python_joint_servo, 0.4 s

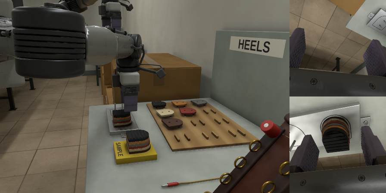R joints 103 83 -108 131 88 -85 67, 356 -380 864, 0 0 -100, -31 -95 0, 69. L joints 113 11 -86 93 113 -97 84, 447 -41 1083, 0 0 -100, 0 -100 0, 94. Torso joints 200. Base. Camera 63 -974 1091, 49 82 -30, 86 -51 0
right.servo_j([1.801, 1.443, -1.886, 2.292, 1.535, -1.484, 1.162])
right.gripper.move(0.069)
left.servo_j([1.970, 0.194, -1.503, 1.618, 1.972, -1.690, 1.462])
left.gripper.move(0.094)
torso.move(0.200)
base.move(0.000, 0.000, 0.000)

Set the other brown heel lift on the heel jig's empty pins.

right.servo_j([1.736, 1.341, -1.868, 1.957, 1.555, -1.436, 0.842])
